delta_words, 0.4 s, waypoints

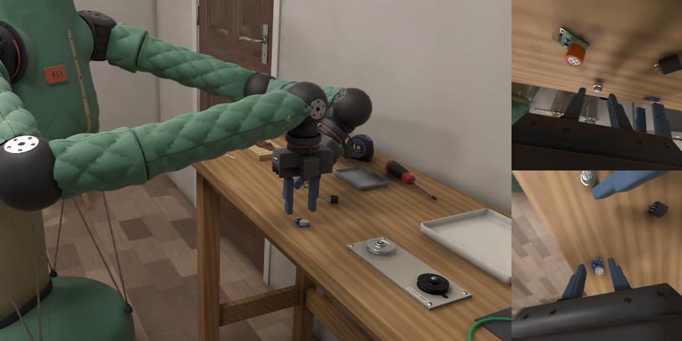R 103 454 1011, 1 100 -3, 95 0 31, 40. L 95 446 1141, -62 75 -25, 37 0 -93, 40. Camera 1288, 1 35 94, 100 -3 0

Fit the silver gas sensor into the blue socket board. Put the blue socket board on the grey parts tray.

R left 1 down 1 near 2 tipaway 0 L near 1 tipaway 0
